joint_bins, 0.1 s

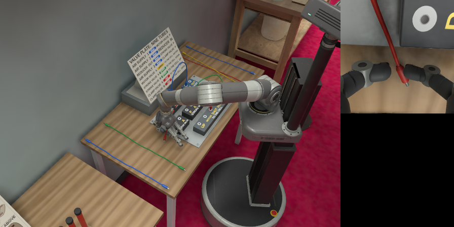R joints -39 63 -51 110 59 56 139, 561 -9 862, 1 3 -100, -87 50 1, 16, tips 0 -20 157, 30 125 157, 0 18 160, -30 125 157. Torso joints 862. Base. Camera 472 1178 2344, 3 -67 -74, -100 -6 0

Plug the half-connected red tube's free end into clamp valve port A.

129 130 130 127 130 127 127 27 128 128 128 128 128 128 128 128 128 128 128 128 128 128 128 128
